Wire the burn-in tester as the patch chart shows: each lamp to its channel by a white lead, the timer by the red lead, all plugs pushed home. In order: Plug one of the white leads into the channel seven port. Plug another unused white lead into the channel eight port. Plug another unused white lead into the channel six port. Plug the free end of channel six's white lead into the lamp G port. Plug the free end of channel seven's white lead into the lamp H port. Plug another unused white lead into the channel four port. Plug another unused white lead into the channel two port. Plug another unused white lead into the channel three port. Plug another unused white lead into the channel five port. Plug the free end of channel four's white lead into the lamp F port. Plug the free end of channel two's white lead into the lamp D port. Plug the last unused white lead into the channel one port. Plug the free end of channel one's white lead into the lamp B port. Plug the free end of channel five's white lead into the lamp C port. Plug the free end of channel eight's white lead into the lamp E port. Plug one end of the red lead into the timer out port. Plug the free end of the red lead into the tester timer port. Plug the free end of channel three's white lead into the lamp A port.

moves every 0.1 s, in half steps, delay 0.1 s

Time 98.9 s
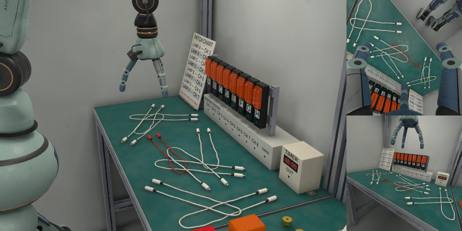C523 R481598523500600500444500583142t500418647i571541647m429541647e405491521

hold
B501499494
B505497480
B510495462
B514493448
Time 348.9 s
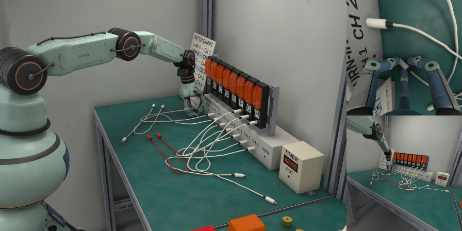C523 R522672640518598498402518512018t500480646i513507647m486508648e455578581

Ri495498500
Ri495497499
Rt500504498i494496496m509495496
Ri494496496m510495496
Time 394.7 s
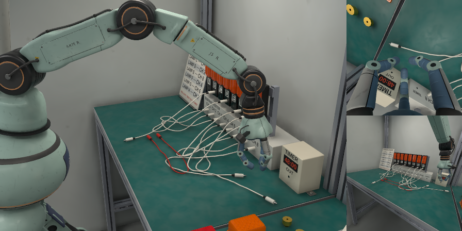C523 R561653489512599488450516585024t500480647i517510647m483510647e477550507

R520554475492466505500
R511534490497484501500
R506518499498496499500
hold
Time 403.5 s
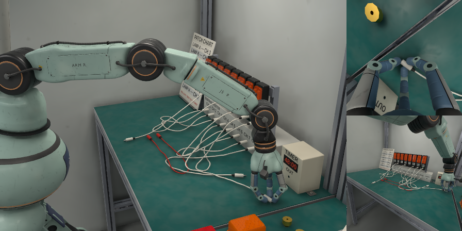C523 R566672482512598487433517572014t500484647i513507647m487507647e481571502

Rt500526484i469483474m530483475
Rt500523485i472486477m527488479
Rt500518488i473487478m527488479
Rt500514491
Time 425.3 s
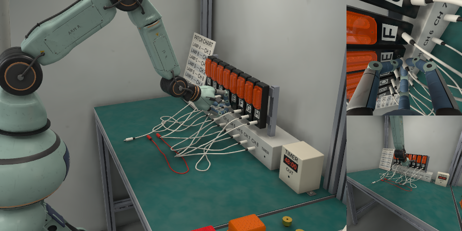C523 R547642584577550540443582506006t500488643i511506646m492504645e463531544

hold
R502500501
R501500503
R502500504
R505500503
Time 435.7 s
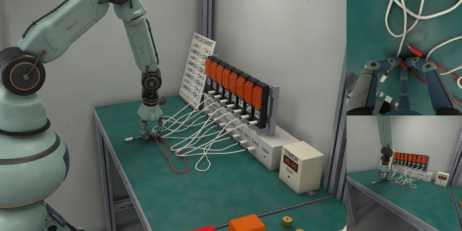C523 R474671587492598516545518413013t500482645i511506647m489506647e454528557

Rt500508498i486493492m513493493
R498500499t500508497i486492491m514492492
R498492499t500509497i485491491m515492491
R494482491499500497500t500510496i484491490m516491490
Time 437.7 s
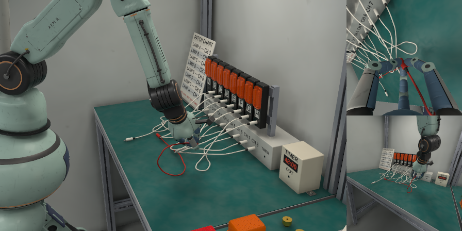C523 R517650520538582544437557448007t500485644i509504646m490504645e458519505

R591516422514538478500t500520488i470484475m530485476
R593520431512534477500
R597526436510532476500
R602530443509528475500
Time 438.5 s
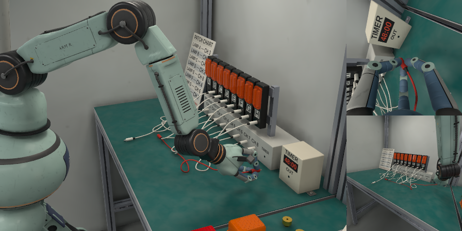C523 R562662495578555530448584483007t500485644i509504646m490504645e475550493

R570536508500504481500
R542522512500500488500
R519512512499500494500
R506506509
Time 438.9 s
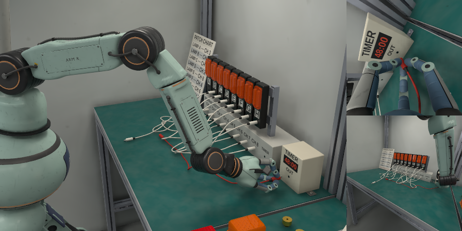C523 R572667496583547529455588485007t500485644i509504646m490504645e478561493

hold
hold
R502500501
hold
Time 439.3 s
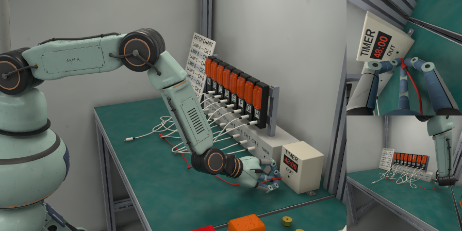C523 R572668497583547529456588484007t500485644i509504646m490504645e478562494

hold
R508502503
R514504504499498502500
R517504506500498504500
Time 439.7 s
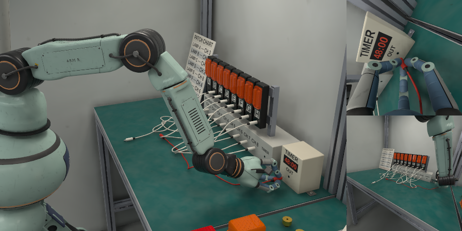C523 R574668497583548529455588484007t500485644i509504646m490504645e479563494

R516502505500500504500
R511502505498500503500
R508500505
hold
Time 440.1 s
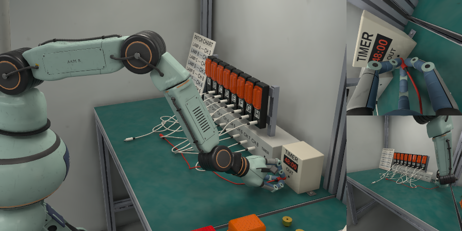C523 R577668498582550529453587483007t500485644i509504646m490504645e479564495

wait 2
R503498499
R507498500
R509500501
R508500503
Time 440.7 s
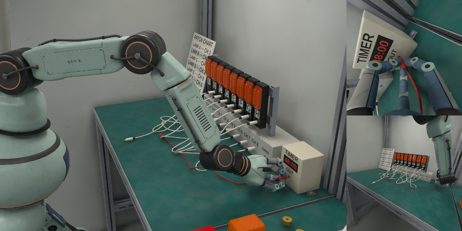C523 R578668498582550529453587483007t500486644i509504646m490504645e479565496

R511500505
R515500507
R517500506
R519500507
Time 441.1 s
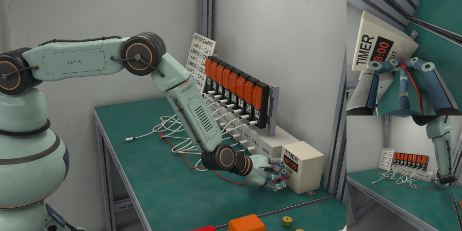C523 R579668499582550529453587483007t500487643i509504646m490504645e479566496

R522498507
R524500508
R517500506
hold
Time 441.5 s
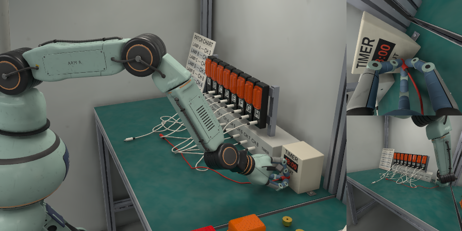C523 R580668499582550529453587483006t500488643i508505646m491505645e480567496

hold
R506502501
R498502499
R494500499
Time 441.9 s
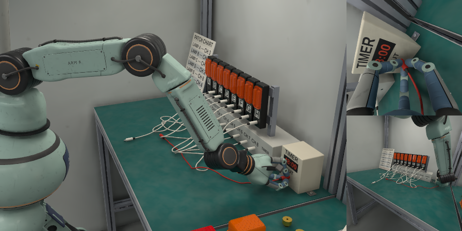C523 R580668499582550529453587483006t500487643i508505646m491505646e479566496

R494500499
R494500499
hold
hold
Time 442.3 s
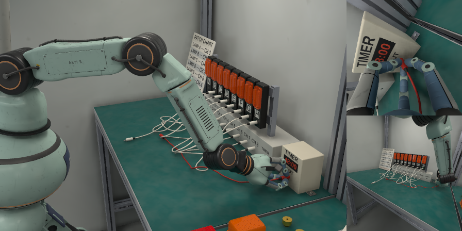C523 R580668499582550529454587483006t500486644i509504646m491504646e479566496

hold
R497502498502500497500
R498504499501500494500
R500502500
R503502502501500498500
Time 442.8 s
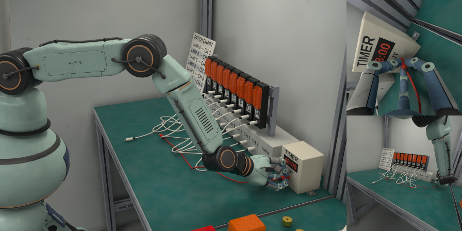C523 R580668499583547529456588484006t500486644i508504646m491504645e479567496

R508502503
R510502504
R513502506
R516502505
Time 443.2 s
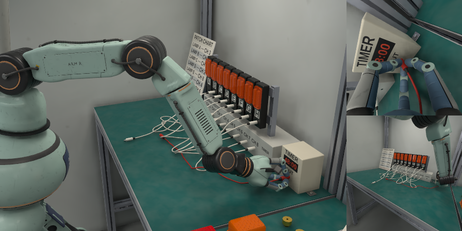C523 R580668499584546529456589484006t500487643i508505646m491505645e480568496

hold
hold
R503502502
R494502499
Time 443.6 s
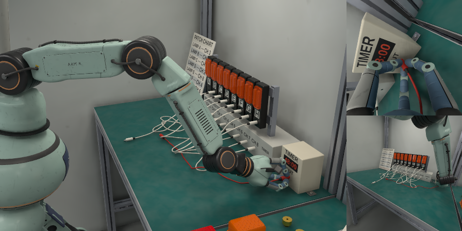C523 R580668499584546529456589484006t500487643i508505646m491505645e480568496

R490502496
R488502497
hold
hold
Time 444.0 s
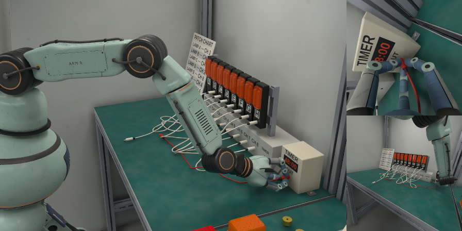C523 R580668499584546530457589484006t500486644i509504646m491504646e480567496

hold
R495502497500498500500
R497502498
R500502500500498500500
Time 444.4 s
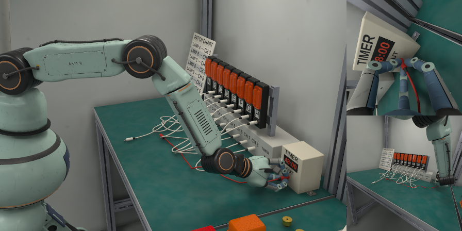C523 R579668499584546530457589484006t500486644i509504646m491504646e479567495

R503502502
R508502503
R510502504
R513502506
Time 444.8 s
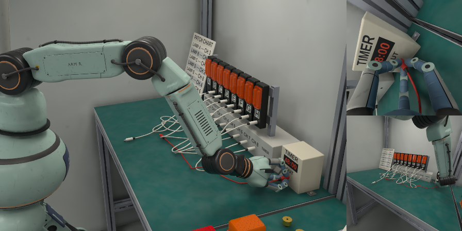C523 R580668499583546531457589484006t500487643i508505646m491504645e479568495

R516502505
R513502506
hold
hold
R502502501
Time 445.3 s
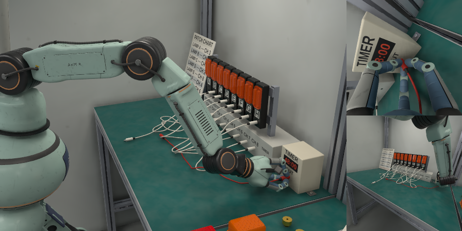C523 R580668499583546531457589484006t500487643i508505646m491505645e480568495

R492502497
R490502496
R486502496
hold
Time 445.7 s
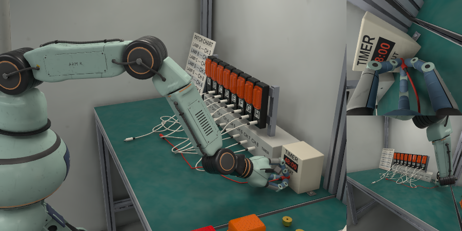C523 R580668499584546531458589484006t500486644i508504646m491504646e480568495

Rt500520487i471485475m529486476
hold
hold
R486502496
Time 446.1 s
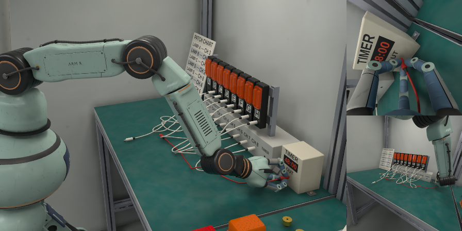C523 R579668499584546531458589484006t500486644i508504646m491504646e479567495

R476502492
R475500491
R481500493
R485500493
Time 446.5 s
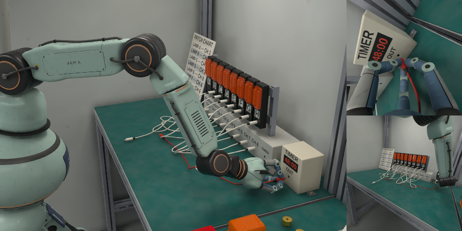C523 R575669498583546531457589484006t500487643i508504645m491504646e479565494

R487500494
hold
R497500498
hold
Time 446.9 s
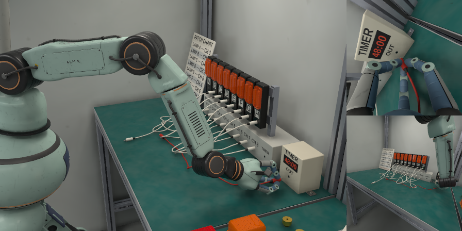C523 R573669497583546531457589484006t500487643i508504645m491504646e478564493

hold
hold
R507500504501500498500
R514500508502500497500
R518500509502502497500
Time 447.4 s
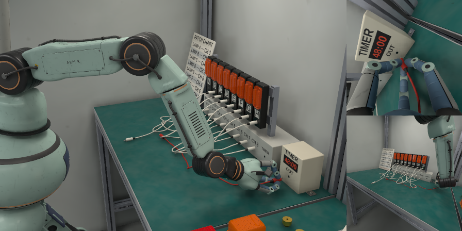C523 R573669497584545531458589484006t500487643i508504645m491504646e479565493

R519500507500502496500
R514500504
R508500503
R503500502
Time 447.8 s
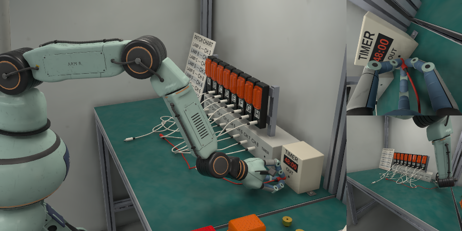C523 R577669498585543530460590485006t500487643i508504645m491504646e479567494

hold
hold
hold
R503502502
R506502501
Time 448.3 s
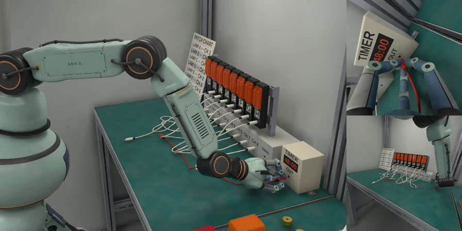C523 R577669499585543530460590485006t500487643i508504645m491504646e479568495

R508500503
R508498503
R510500504
R513502506
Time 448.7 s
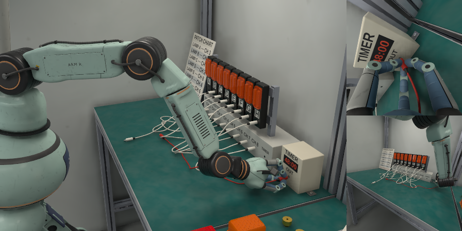C523 R579669499585543530460590485006t500487643i508505645m491505646e480568495

R516502508
R519502507
R522500509t500517490i471483476m530484475
R524500510
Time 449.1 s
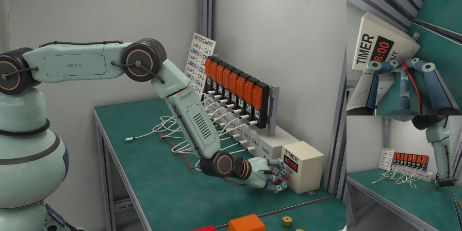C523 R580669499585543530460590485006t500489641i508507645m491506645e480569495

R524502510t500515492i471481475m529482475
hold
hold
hold
R505504503
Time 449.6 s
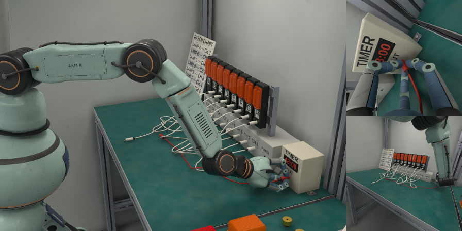C523 R581668500585543530460590485005t500489641i507507645m491506645e480570496

R497504501
R494504501
R493504500
Rt500518490i471483476m529484476
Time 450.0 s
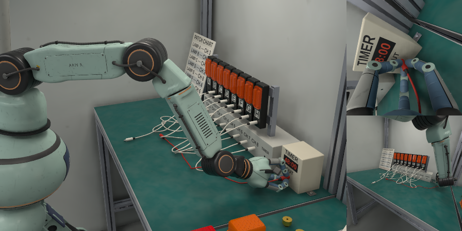C523 R580668500585543530460590485006t500487642i508505645m491505645e480569495

hold
hold
R497504501502498501500
R497504501502496501500
R502504501
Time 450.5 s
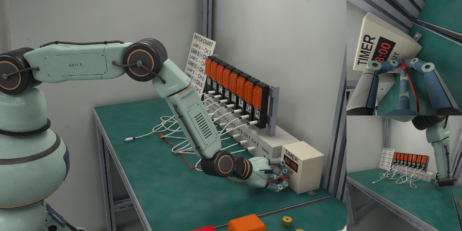C523 R580668500585542531460591485006t500487643i507505646m491505646e480569495

R505504503499498502500
R507504504
R510504506
R512504507
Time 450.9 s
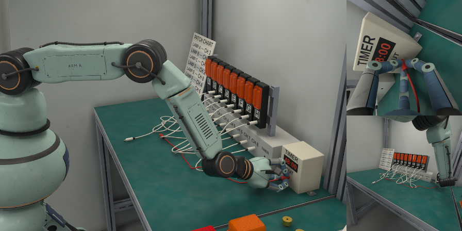C523 R581668499585543532460591484006t500488642i507506645m491505646e480570495

R515504507
hold
R514506508
hold
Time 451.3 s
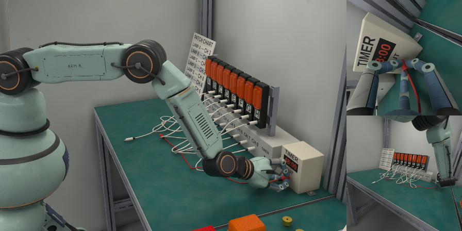C523 R581668499585543532460590484005t500488642i507507645m491506645e480570495

hold
R504506505
R494506501
R491506499
R488506500
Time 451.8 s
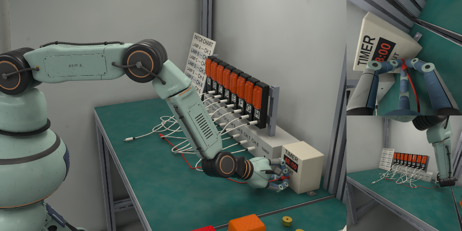C523 R580668499585542532461591484006t500487643i507505646m491505646e480570495

hold
R491504499
hold
hold
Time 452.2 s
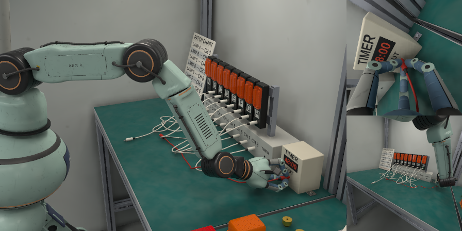C523 R580668499585542532461591484006t500487643i507505646m490504646e480569495

hold
R493506500500496500500
R496508500501494498500
R497506501
R501506503
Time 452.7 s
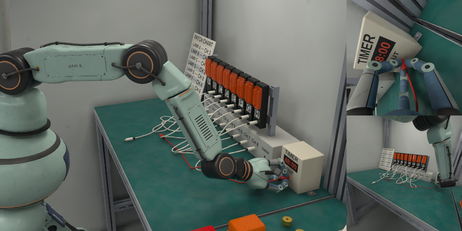C523 R580669499585541534462591484006t500487643i507505646m490504646e480571494

R504506505
R507506504
R510506506
R512506507
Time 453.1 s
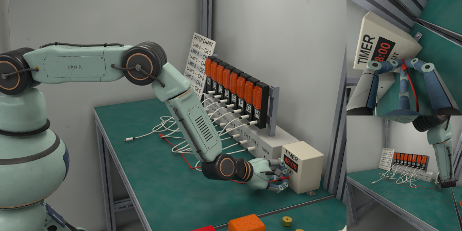C523 R580669499585541534462591484006t500487642i507506646m490505646e480571494

hold
R510506506
hold
hold
R501506503
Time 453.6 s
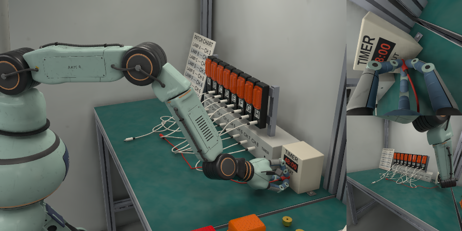C523 R581669499585541534462591484005t500488642i507506646m491505646e480572494

R490506501
R487506499
R485506498
hold
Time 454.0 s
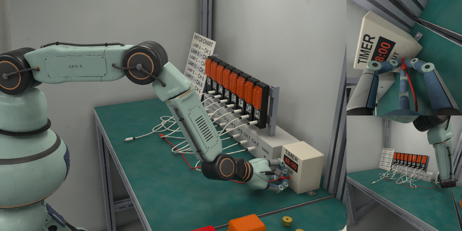C523 R580669499585541534463591484006t500487643i507505646m490504646e480571494

hold
Rt500519488i472484476m530486476
hold
hold
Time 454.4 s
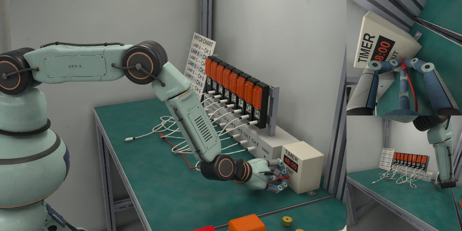C523 R579669499585541534462591484006t500487643i507505646m491504646e480571494

R483504497
R476504492
R475504491
R479502492
